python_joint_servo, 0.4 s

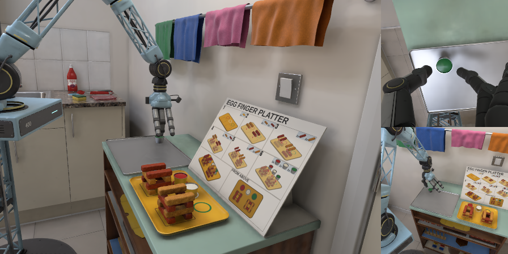R joints -26 32 -3 114 -1 35 100, 606 236 928, 1 -3 -100, 26 -96 3, 54, tips 0 -40 176, 30 125 157, 0 38 178, -30 124 157. Torso joints 518. Camera 673 -961 1277, 6 96 -27, 100 -5 5
arm.servo_j([-0.461, 0.553, -0.047, 1.987, -0.012, 0.605, 1.738])
arm.gripper.move(0.054)
arm.move_thumb(0.000, -0.040, 0.176)
arm.move_index(0.030, 0.125, 0.157)
arm.move_middle(0.000, 0.038, 0.178)
arm.move_ring(-0.030, 0.124, 0.157)
torso.move(0.518)

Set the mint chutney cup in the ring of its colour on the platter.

arm.servo_j([-0.459, 0.578, -0.046, 1.990, -0.009, 0.576, 1.735])
arm.gripper.move(0.055)
arm.move_ring(-0.030, 0.125, 0.157)
